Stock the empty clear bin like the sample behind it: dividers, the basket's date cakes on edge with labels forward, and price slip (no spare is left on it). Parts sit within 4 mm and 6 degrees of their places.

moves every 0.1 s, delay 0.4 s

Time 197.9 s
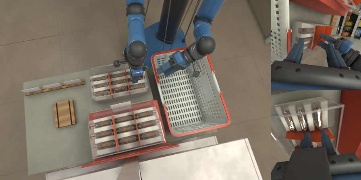C574 R499728327497598482523483404028e498702411 L530710331427561469438422490056e591720412

R500520500501500500500
R500514501
R500510501
R500505501
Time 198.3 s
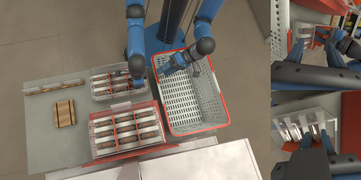C574 R502736324502600491520491403028e498698407 L530710331427561469438422490056e591720412

hold
hold
R500500500500500500488
hold
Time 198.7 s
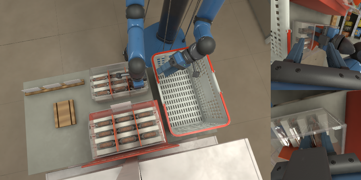C574 R502742324502600492520491402028e498699408 L530710331427561470438422490056e591720412

hold
hold
hold
R500499500
hold
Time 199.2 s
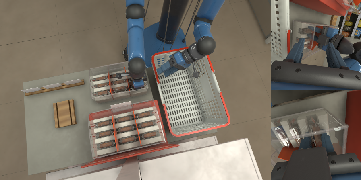C574 R502743324502600491520491402023e498699408 L530710331427561470438422490056e591720412

R499496500498500500500
R499493501496500500500
R500492502495500499500
R500494503494500499500
R499500504496500499500
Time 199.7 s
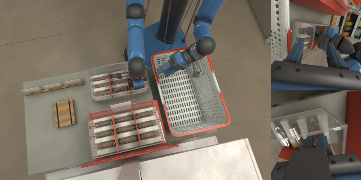C574 R502743324502600491520491402017e498699408 L530710331427561470438422490056e591720412

R499506504
R499507502
R500506501500500500510
hold
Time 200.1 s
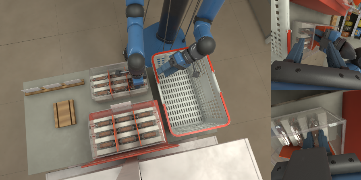C574 R502739325503599484520484403017e498702412 L530710331427561470438422490056e591720412

hold
hold
hold
hold
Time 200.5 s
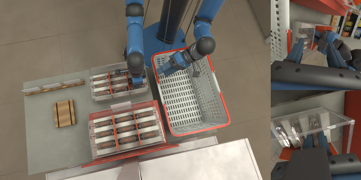C574 R501742326503598483520482404017e498704414 L530710331427561470438422490056e591720412

R500493501
R499485503
R499474503
R496466502500501499500
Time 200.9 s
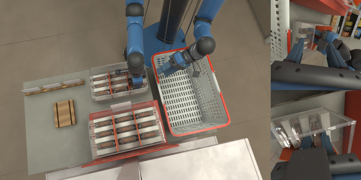C574 R501742326503598483520482404027e498704414 L530710331427561469438422490056e591720412

R485464493499500496500
R473468484499499493500
R462477481500498492500
R455486481501498493500
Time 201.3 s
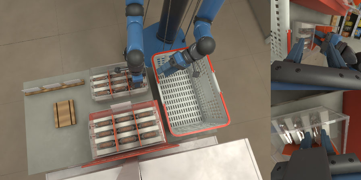C574 R501736327503598483520482404027e497703413 L530710331427561470438422490056e591720412

R451492485504499498500
R449494490506500504500
R451497494507502509500
R453502496506503512500
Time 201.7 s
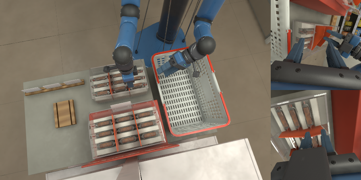C574 R488722320514597482520480404027e487694403 L530710331427561469438422490056e591720412

R460516497503501508500
R469530497499499503500
R483535498
R495534499
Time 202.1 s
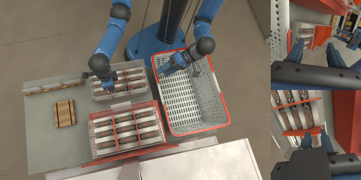C574 R468720316509599490520489403027e480686396 L530710331427561469438422490056e591720412

R501528500
R501521500
R501515500
R500511501
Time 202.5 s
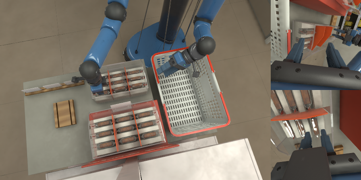C574 R455731315502600492520492402027e476683395 L530710331427562470438422490056e591720412

R500506501
hold
hold
R501499500500500500489
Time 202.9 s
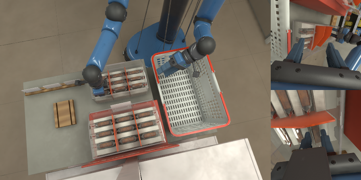C574 R455741314502600492520491402027e476684396 L530710331427561469438422490056e591720412

hold
hold
hold
R500498500499500500500
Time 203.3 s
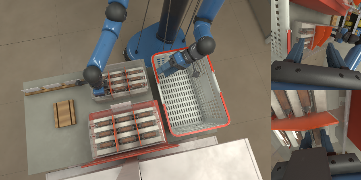C574 R455742315502600491520491402027e476685396 L530710331427561470438422490056e591720412

R500495500497500500500
R500493502496500499500
R500492503495500499500
R500496503495500499500
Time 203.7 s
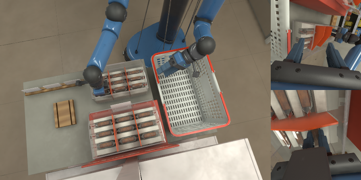C574 R455742315502600491520491402016e476685397 L530710331427561470438422490056e591720412

R500503504
R499507504
R500507502
R500504500500500500511
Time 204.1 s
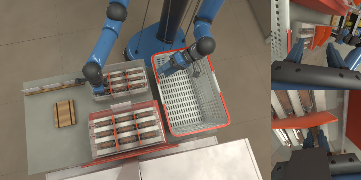C574 R455739315503599485520484403016e477690401 L530710331427561470438422490056e591720412

hold
hold
hold
hold
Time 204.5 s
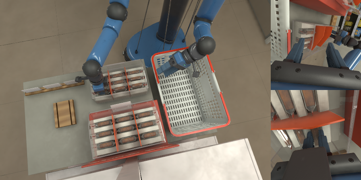C574 R455742316503599483520483403016e477691402 L530710331427561470438422490056e591720412

hold
hold
hold
R500493501
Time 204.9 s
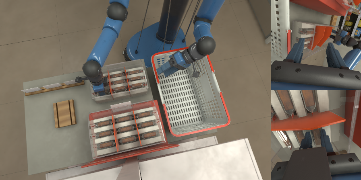C574 R454742316503599483520483403027e477691402 L530710331427561469438422490056e591720412

R500486503
R500479505501498501500
R501474507503496502500
R503475509505493503500
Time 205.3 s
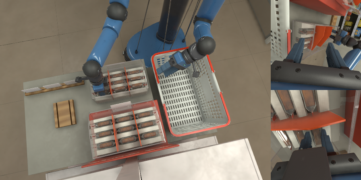C574 R454742316503599483520483403027e477691402 L530710331427561470438422490056e591720412

R505480511506490504523
R504485510506490504500
R503489507505492504500
R502494504
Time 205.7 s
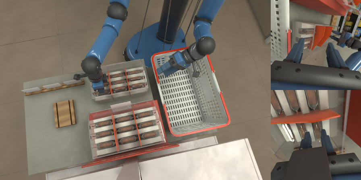C574 R455732319502599486524486404027e477691401 L530710331427561470438422490056e591720412

hold
hold
hold
hold
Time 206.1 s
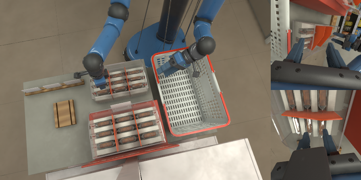C574 R456727322497600494537495407043e478690400 L530710331427561470438422490056e591720412

hold
R491500513498501504470
R480500527495503509500
R473501537493505512500
R470501541492506514500
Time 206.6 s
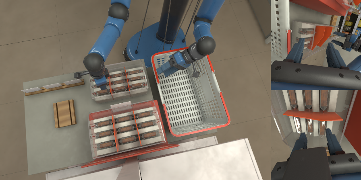C574 R456726323497600494538496407050e479690400 L530710331427561470438422490056e591720412

R469502543491506515500
R468502543491506515500
R468501543491506515500
R469500544491506516500
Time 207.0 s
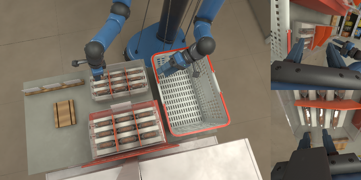C574 R447726335482597486533493406027e479699410 L530710331427561470438422490056e591720412

R469500544492506516500
R470499544492506515500
R470498545491506515500
R471498545491506515500
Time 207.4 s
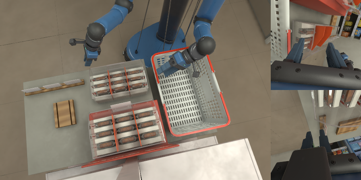C574 R433727354459588475527485405020e483712431 L530710331427561470438422490056e591720412

R473498543492506514500
R475497539493506513500
R480497533494505512500
R485498525495504509500
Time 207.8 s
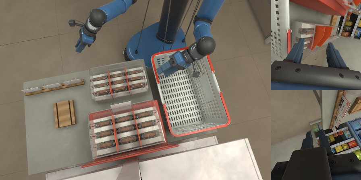C574 R418726376436570468522477405020e492719457 L530710331427561470438422490056e591720412

R492499514497502505500
hold
hold
hold
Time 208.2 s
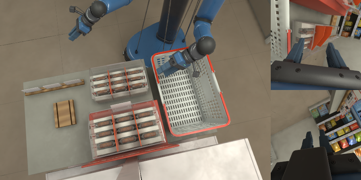C574 R408725391423555467520471406020e500719470 L530710331427561470438422490056e591720412

hold
R496502485502500500500
R492504469504500500500
R490505458506500499500
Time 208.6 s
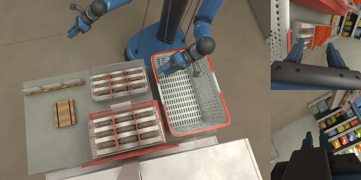C574 R408725392422553467520471407020e501719470 L530710331427561470438422490056e591720412

R490505452506499499500
R490505450506499500500
R490505451506500500500
R490504451506500500500
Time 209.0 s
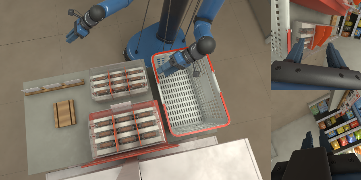C574 R405727380422555470520476405020e493719461 L530710331427561469438422490056e591720412

R490504450507499500500
R490505450507499499500
R489506451507499499500
R488506454507499500500
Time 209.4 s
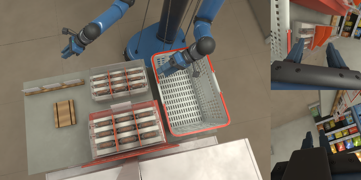C574 R401729361422557474520484403020e485717446 L530710331427561469438422490056e591720412

R488506460506499500500
R486509472504500499500
R485511484
R490508494
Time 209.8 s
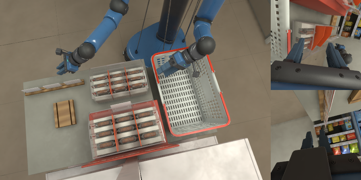C574 R396732336423560481521496402020e475704419 L530710331427562469438422490056e591720412

R497502500500499500500
hold
R500500501
hold
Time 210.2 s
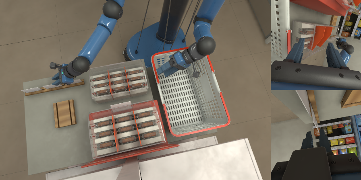C574 R390735327423562484521500402020e470696410 L530710331427561469438422490056e591720412

R498501500
R491507499
R484513497
R482514497
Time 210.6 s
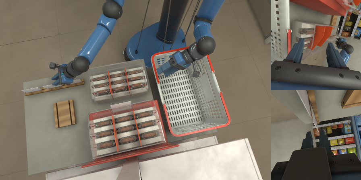C574 R390736328423562483521500402020e470696410 L530710331427561469438422490056e591720412

R483513496
R486511497
R490508498
R495504499
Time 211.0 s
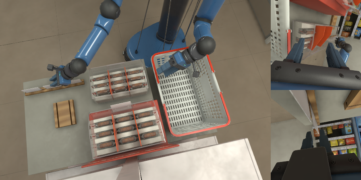C574 R385739327423561483521500402020e467693408 L530710331427561469438422490056e591720412

hold
hold
R500500500500500500480
R500500500
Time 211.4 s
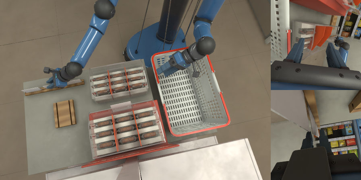C574 R380744325423562483521500402020e462685403 L530710331427561469438422490056e591720412

hold
hold
hold
hold
hold
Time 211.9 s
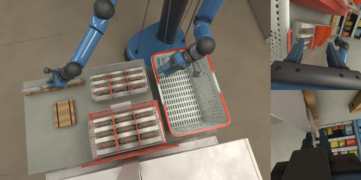C574 R380744325423561483521500402020e462684402 L530710331427561470438422490056e591720412

hold
hold
hold
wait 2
R500493500
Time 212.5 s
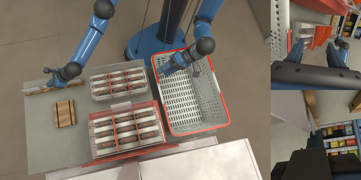C574 R380744325423562483521500402000e462684402 L530710331427561470438422490056e591720412

R500486500
R500478500
R502471501
R510465504499501500500
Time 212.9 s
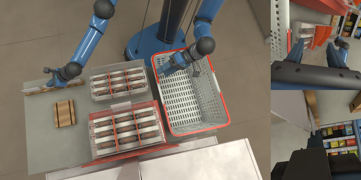C574 R380744326423562483521501402000e462684402 L530710331427561470438422490056e591720412

R521463508499502500500
R533470513499502500500
R541479517499502499500
R545487519498502499500
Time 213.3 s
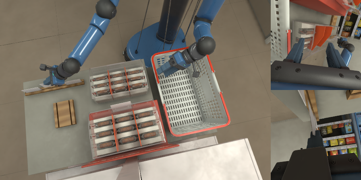C574 R381731326423562483521499402000e465690406 L530710331427561470438422490056e591720412

R546491519498502499500
R547494520498502499500
R547496521497502499500
R547498521497501499500
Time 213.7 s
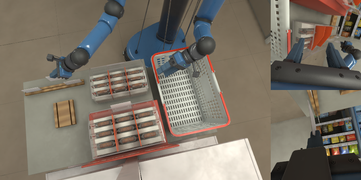C574 R396721332423562484519497402000e472698412 L530710331427561470438422490056e591720412

R547500522497501500500
R546502522497501500500
R546503521496500499500
R546503521495500499500
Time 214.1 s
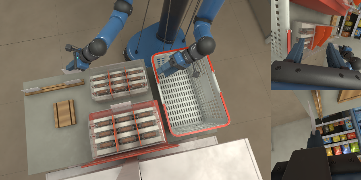C574 R416718341424563482517493402000e482707422 L530710331427561470438422490056e591720412

R546504521495500500500
R546505521495500500500
R546505521494499499500
R542505519493499499500
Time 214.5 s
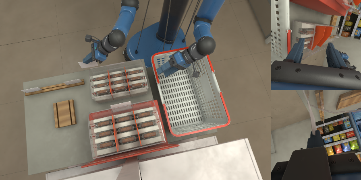C574 R439719352425562478517486403000e493715438 L530710331427561470438422490056e591720412

R537506515494499500500
R526509505496499500500
R515510497
R506507495499500500500
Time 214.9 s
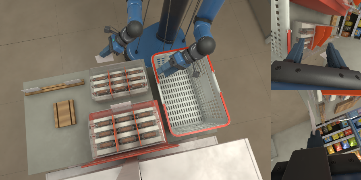C574 R457720361426561472518478404000e497718448 L530710331427561470438422490056e591720412

hold
hold
hold
R501503498
